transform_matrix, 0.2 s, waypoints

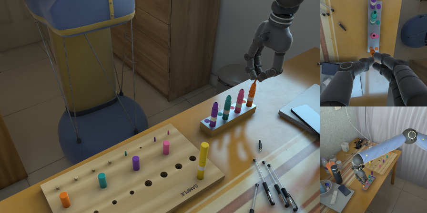R 858 237 152, -10 -3 -99, -99 -4 10, 0, tips 0 -9 176, 15 8 178, -15 8 178. Base. Camera 1369 -461 686, -65 42 -64, 54 84 0
matrix: 0.041 -0.994 -0.101 0.858 -0.999 -0.039 -0.029 0.237 0.025 0.102 -0.994 0.152; gripper: 0.000; thumb: 0.000 -0.009 0.176; index: 0.015 0.008 0.178; middle: -0.015 0.008 0.178
base: 0.000 0.000 0.000

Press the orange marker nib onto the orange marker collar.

matrix: 0.041 -0.994 -0.101 0.858 -0.999 -0.039 -0.030 0.236 0.025 0.102 -0.994 0.148; thumb: 0.000 -0.007 0.176; index: 0.015 0.005 0.177; middle: -0.015 0.007 0.178
